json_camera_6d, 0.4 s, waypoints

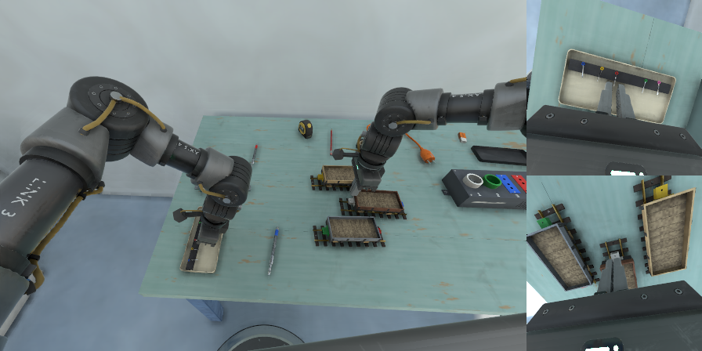R 283 47 704, -1 64 76, 9 -76 64, 1. L -176 181 671, -39 59 71, 4 -76 65, 9. Base. Head -6 50. Camera 1484, 0 -64 -76
{"right": {"position": [0.283, 0.047, 0.704], "rotation": [-0.996, -0.070, 0.050, 0.086, -0.761, 0.643], "gripper": 0.001}, "left": {"position": [-0.176, 0.181, 0.671], "rotation": [-0.921, -0.279, -0.273, 0.038, -0.761, 0.647], "gripper": 0.009}, "base": [0.000, 0.000, 0.000], "head": [-0.109, 0.870]}

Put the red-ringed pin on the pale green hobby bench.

{"right": {"position": [0.284, 0.058, 0.718], "rotation": [-0.996, -0.070, 0.051, 0.086, -0.762, 0.642], "gripper": 0.004}, "left": {"position": [-0.187, 0.189, 0.681], "rotation": [-0.921, -0.279, -0.273, 0.038, -0.761, 0.648], "gripper": 0.010}, "base": [0.000, 0.000, 0.001], "head": [-0.108, 0.870]}
